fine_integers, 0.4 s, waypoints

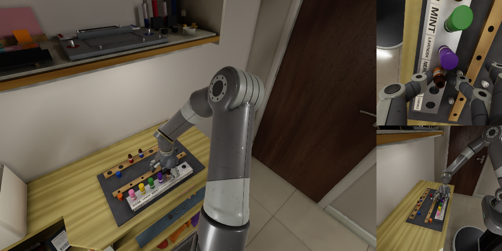R 509 -98 69, 4 1 -100, 97 24 4, 22, tips 0 -24 176, 30 95 176, 0 21 178, -30 94 176. Base. Camera 11 109 841, 64 -42 -65, -56 -83 0
50946,-9847,6868,19199,24537,558,2170,0,-2351,17594,3034,9535,17577,0,2149,17829,-3034,9446,17626,0,0,0

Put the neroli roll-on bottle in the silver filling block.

50914,-9872,10568,19141,24580,564,3256,0,-2865,17597,3034,11245,16635,0,2622,17828,-3034,11146,16676,9,-1,-2
